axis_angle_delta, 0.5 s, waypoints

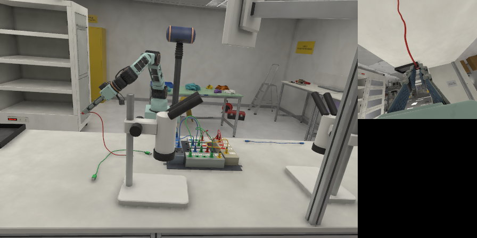R 598 -378 255, -1 -74 -67, 100 0 -1, 12. Base. Camera 1758 -45 606, -94 11 -31, 9 99 8

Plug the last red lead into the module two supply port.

position: -0.3 8.9 14.2; rotation: 0.17 -0.73 0.66 5.5; gripper: 0.0
base: 0.0 0.0 0.0
